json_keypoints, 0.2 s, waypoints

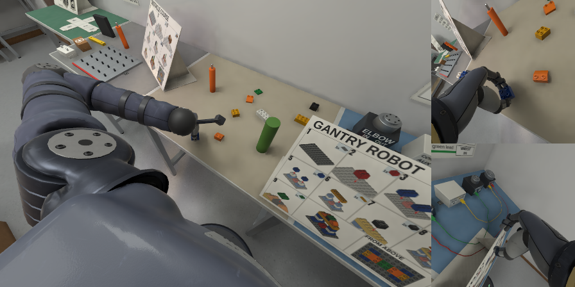R 485 -259 327, -2 -1 -100, 20 -98 0, 46, tips 15 16 124, 23 77 125, 6 77 126, -10 40 66, -22 39 60. L 367 340 43, 0 0 -100, -73 -68 0, 25, tips 15 -27 124, 23 -67 125, 7 -67 125, -10 -42 56, -22 -41 51. Base. Head 37 56. Camera 108 42 558, 44 33 -83, 60 -80 0
{"right": {"points": [486.9, -258.2, 446.8, 478.2, -226.7, 326.7, 491.5, -291.7, 327.0], "thumb": [14.6, 15.8, 124.2], "index": [23.4, 76.9, 125.3], "middle": [6.4, 77.5, 125.5], "ring": [-10.2, 40.0, 66.0], "little": [-21.7, 38.6, 59.7]}, "left": {"points": [366.6, 339.6, 162.7, 350.2, 324.4, 42.6, 383.4, 355.4, 42.8], "thumb": [15.4, -26.9, 124.2], "index": [23.3, -67.4, 125.3], "middle": [6.6, -67.1, 124.9], "ring": [-10.0, -42.1, 56.1], "little": [-21.8, -41.2, 50.8]}, "base": [0.0, 0.0, 0.000], "head": [0.643, 0.985]}

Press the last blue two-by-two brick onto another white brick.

{"right": {"points": [486.0, -257.9, 447.1, 477.4, -226.4, 327.0, 490.8, -291.5, 327.3], "thumb": [14.7, 15.4, 124.2], "middle": [6.4, 77.6, 125.5], "ring": [-10.3, 40.7, 65.3], "little": [-21.5, 38.6, 59.7]}, "left": {"points": [368.0, 383.1, 187.6, 356.1, 373.9, 67.5, 380.2, 392.8, 67.6], "thumb": [19.2, -62.9, 108.7], "index": [21.0, -48.6, 119.2], "middle": [5.2, -49.9, 117.7], "ring": [-10.2, -42.4, 55.8], "little": [-21.2, -40.8, 51.6]}, "head": [0.641, 0.984]}
